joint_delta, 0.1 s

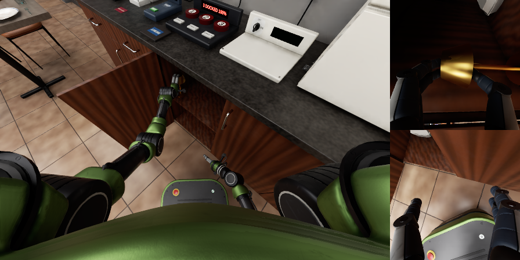R joints -14 -41 116 50 -30 83, 324 -142 443, 52 -4 -85, -38 -91 -19, 126, tips 0 -75 146, 12 74 147, -12 74 147. L joints -7 34 56 5 -44 -6, 872 100 636, 98 -21 -7, -7 1 -100, 44, tips 0 30 144, 12 -31 146, -12 -31 146. Torso joints 310. Camera 98 -2 1297, 47 -1 -88, -3 -100 0

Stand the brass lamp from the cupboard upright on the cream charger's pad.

R500500500500501500500 L502470567500466500485t500469488i500526492m500526492
